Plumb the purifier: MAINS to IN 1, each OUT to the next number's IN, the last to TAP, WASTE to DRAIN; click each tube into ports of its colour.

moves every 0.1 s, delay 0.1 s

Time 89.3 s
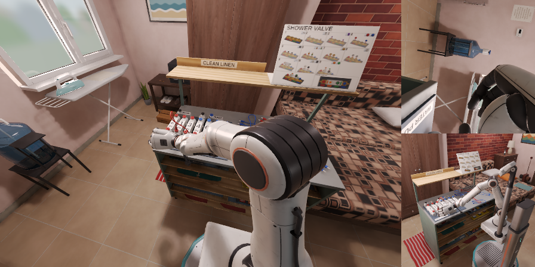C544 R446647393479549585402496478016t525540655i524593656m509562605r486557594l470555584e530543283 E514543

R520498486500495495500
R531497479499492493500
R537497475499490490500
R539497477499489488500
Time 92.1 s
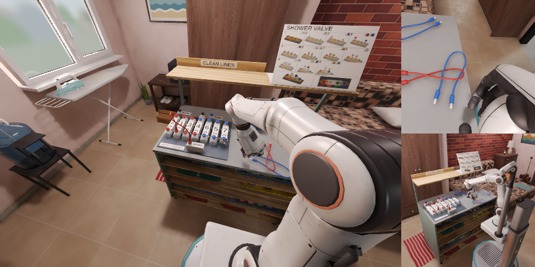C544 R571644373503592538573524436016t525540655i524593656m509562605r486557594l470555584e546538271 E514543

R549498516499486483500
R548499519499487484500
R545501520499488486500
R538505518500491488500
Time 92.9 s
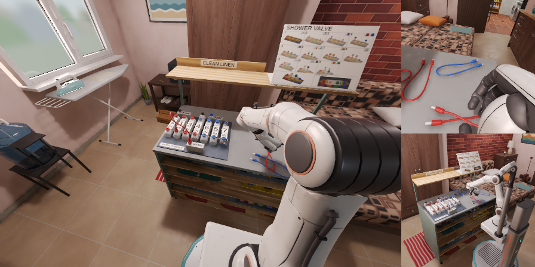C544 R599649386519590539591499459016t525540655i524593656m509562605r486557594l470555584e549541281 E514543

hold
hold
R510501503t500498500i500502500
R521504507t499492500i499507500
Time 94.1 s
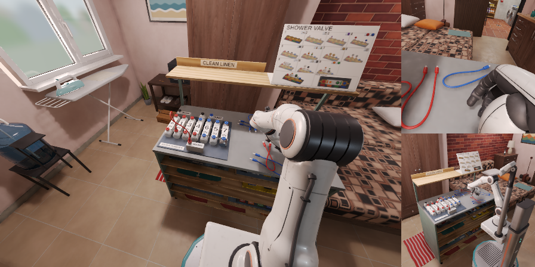C544 R623661395523590537589495455045t521520675i521611675m509562605r486557594l470555584e557549297 E514543

R500508499
Rt499501500
Rt498500500
Rt498500500
hold
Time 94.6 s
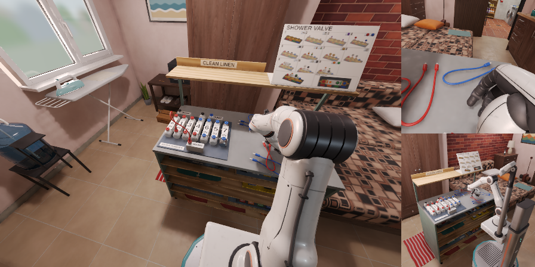C544 R623664395524590537589495455044t520521675i521611675m509562605r486557594l470555584e558551299 E514543

R501502499500501500500
R503505499
R503506499
R501505499
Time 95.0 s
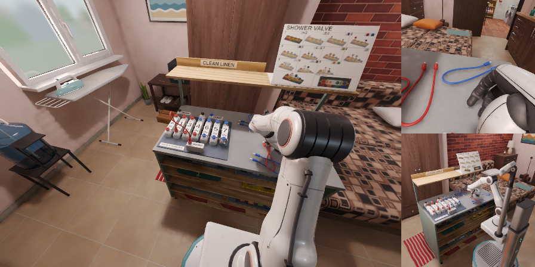C544 R624666395524590537589495454044t519521675i521611675m509562605r486557594l470555584e558552301 E514543

R500503499
hold
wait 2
R500500499
R500502499
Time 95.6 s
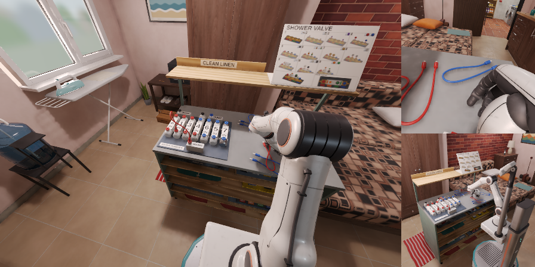C544 R624667395524590537589495454044t519521675i521611675m509562605r486557594l470555584e559552301 E514543

R500504499
R500505499
R500504499
R500499499t500501500
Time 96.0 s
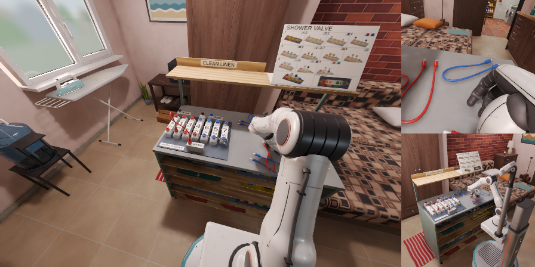C544 R624668395524590537589495454044t519521674i521611675m509562605r486557594l470555584e559552302 E514543

hold
hold
Rt500499500
Rt500501500
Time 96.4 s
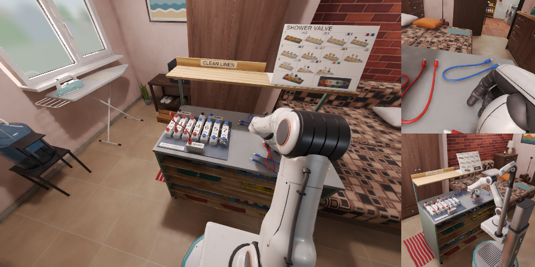C544 R624668395524590537589495454043t520522674i521611675m509562605r486557594l470555584e559552302 E514543

Rt500499500
hold
R497499500
R493498502
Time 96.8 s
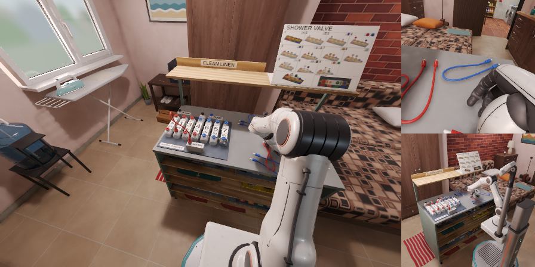C544 R624668395524590537589495454044t520521674i521611675m509562605r486557594l470555584e559552302 E514543

R489498504
R485499506
R484500507
R485499507
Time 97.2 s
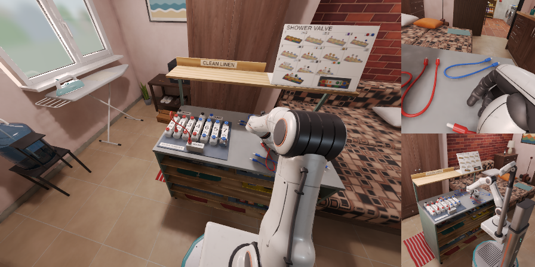C544 R619668398524590537589495454044t520521674i521611675m509562605r486557594l470555584e556553303 E514543

R490499505
hold
R500499499
hold
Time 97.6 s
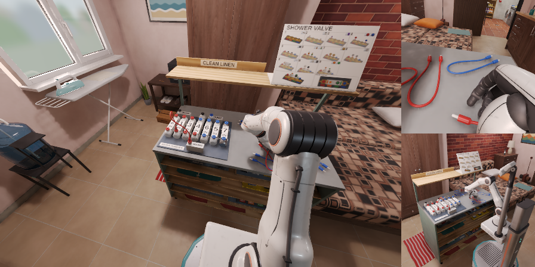C544 R615668400524590537589495454044t520521674i521611675m509562605r486557594l470555584e555554304 E514543

hold
hold
hold
R500499500
hold
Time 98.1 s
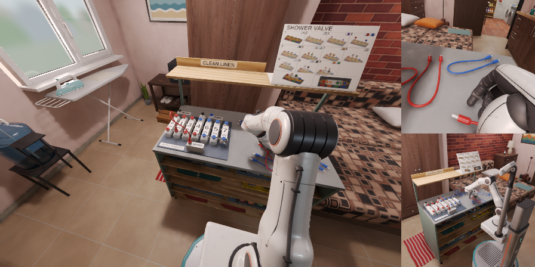C544 R615668400524590537589495454044t520521674i521611675m509562605r486557594l470555584e555554304 E514543

hold
hold
R502499499t502502497i500495490
R504499499501500501500t503507490i502489481
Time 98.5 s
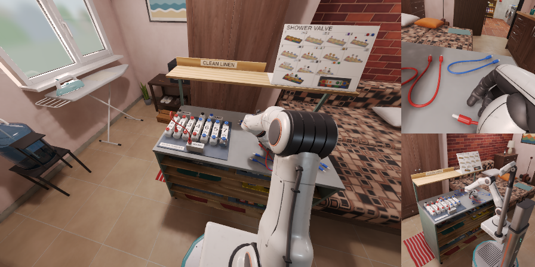C544 R615668400524590537589495454042t520522674i522609673m509562605r486557594l470555584e556554304 E514543

R506499498501499502500t503510481i502489483
R506499498501499502500t501506485i502490491
R505499499501499502500t501508490i501490498
R503501499t501511497i501495500
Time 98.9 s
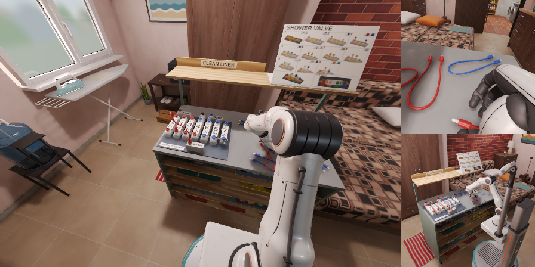C544 R618668400521590538589498455024t523532656i524594656m509562605r486557594l470555584e557553303 E514543

R501503499i500495500
R500505499
R500505499i500498500
R500504499
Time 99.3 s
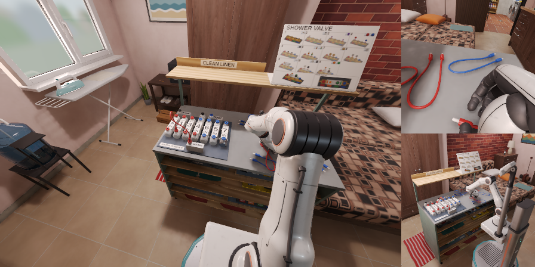C544 R618670400521590538589499455013t524542655i525590656m509562605r486557594l470555584e557553303 E514543

R500504499t500497500
R500504499t500500499i500496499m500500499r500500499l500500499
R500504499t500502500i500499500m500500501r501500500l500500501
R500504499t500504499i500497499m500500499r500500499l500500499
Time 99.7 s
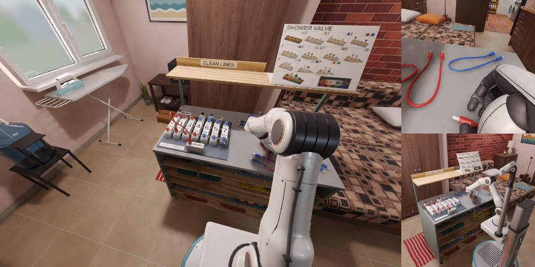C544 R618672400521590538589498455012t524541654i525589656m509562605r486557593l470555584e557554304 E514543

R500504499t500502501i500501501m500500501r500500501l500500501
R501504498
R500499499
R500498499i500501500
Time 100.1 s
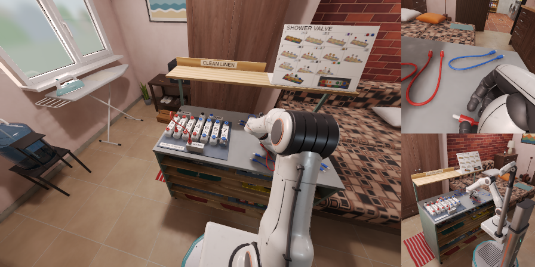C544 R618673400520590539589499455010t526544655i525589657m509562605r486557594l469555585e558555305 E514543

R500499499
Rt499500500
hold
hold
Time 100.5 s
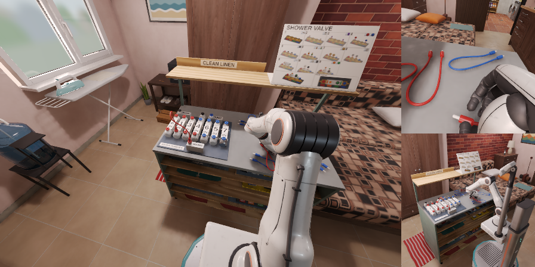C544 R618672400520590538589499455011t525544655i525590657m509562605r486557594l469555585e557555305 E514543

R500491498t498496500i499503500
R500483498t498489502i499509500
R500479499t497485505i497514505
R501481500t496485513i497516515
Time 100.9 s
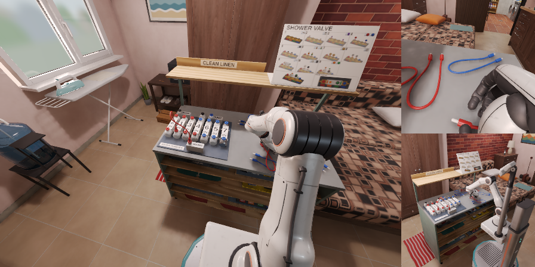C544 R618668399521590538589499455021t523536656i524596657m509562605r486557594l469555585e557553303 E514543

R501488500t499488517i499509515
Rt500494513
R500499499t502497506i500503505
Rt501500501
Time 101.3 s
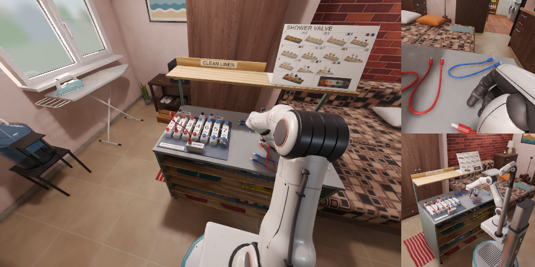C544 R618664400521590538589498455042t521522674i522608673m509562605r486557594l469555585e557552301 E514543

Rt500498500
R503499496499502496500t500501499
R505500493497504493500t500499500
R506502491496504491500
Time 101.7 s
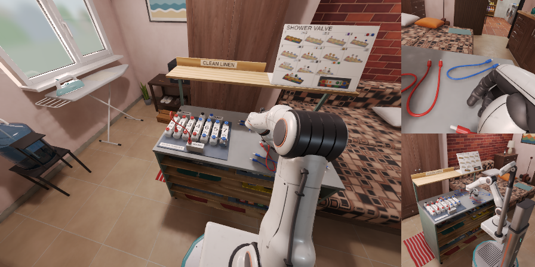C544 R619664399525590537588495454044t522522674i521612676m509562605r486557594l469555585e557552302 E514543

R506502492496504492500
R506503493498503495500t498500500
R504503495
hold
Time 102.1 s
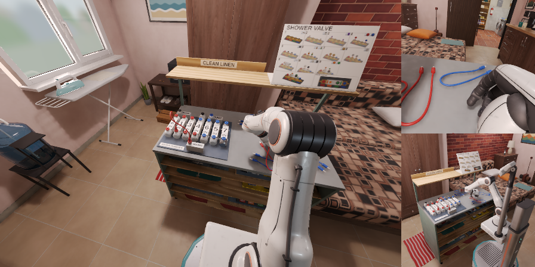C544 R622665395534588532585485450044t520521674i521612676m509562605r486557594l469555585e556555305 E514543

R501500498t501500500
hold
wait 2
R500501499
R500504499
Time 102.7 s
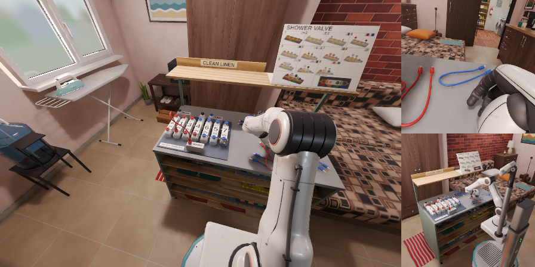C544 R622666395534588532585485450044t521521674i521612676m509562605r486557594l469555585e556555305 E514543

R500505499
R500504499t502501500
R500503499t501500500
R500499499t501501500
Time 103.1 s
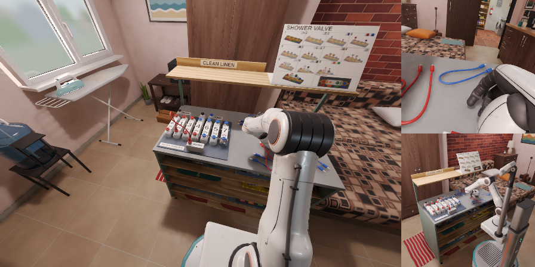C544 R622668395534588532585485450044t523522674i521612676m509562605r486557594l469555585e556555306 E514543

R501498499t500499500
Rt496500500
Rt497500500
hold
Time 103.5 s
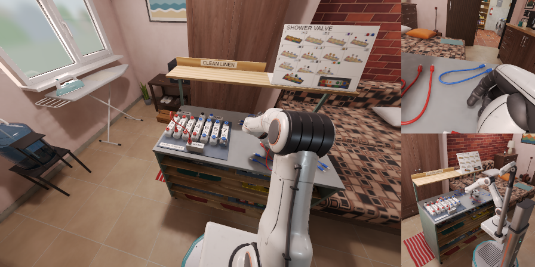C544 R622667395534588532585485450044t521522674i521612676m509562605r486557594l469555585e556555306 E514543

Rt497501500
R498499500
R494499502
R490499504t498501499
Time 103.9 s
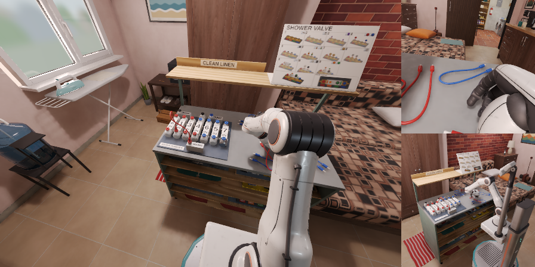C544 R621667396534588532585485450042t518523674i521612676m509562605r486557594l469555585e556555306 E514543

R488499505t499502499
R487499506t501500499
R487499506t502498501
R491499504
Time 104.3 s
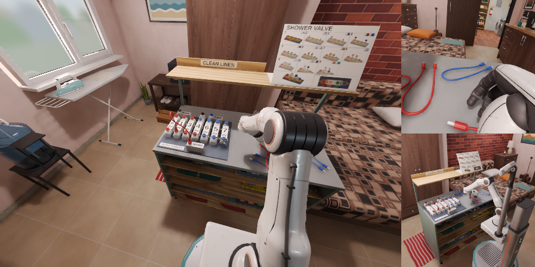C544 R616667398535588532585485450041t518524673i521612676m509562605r486557594l469555585e554556307 E514543

hold
hold
R500499499t502499500
hold
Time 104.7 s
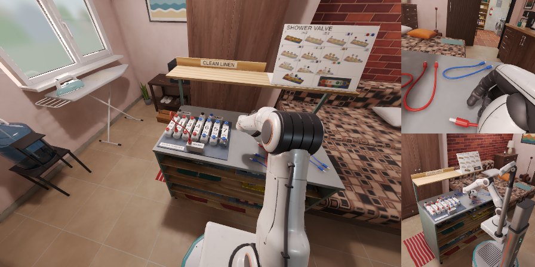C544 R615667399535588532585485450043t519522674i521612676m509562605r486557594l469555585e553557308 E514543

R501499499500499501500t502501498i500495492
R504499500502498503500t501506491i501490481
R507498500503497505500t502510482i502489482
R508498499503497507500t501507483i502490490
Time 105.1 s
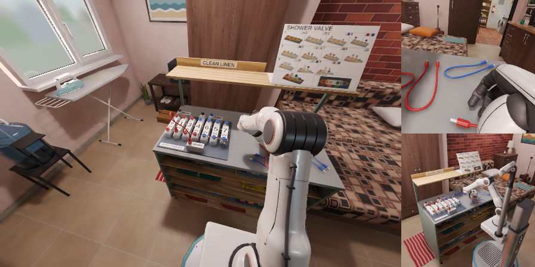C544 R616667399531589534587488451034t522527669i522603662m509562605r486557594l469555585e554556307 E514543

R508498499503497507500t501506490i502490498
R507500499503497506500t501509497i501495500
R504502499502498503500t501509499i501495500
R501503500i500497500
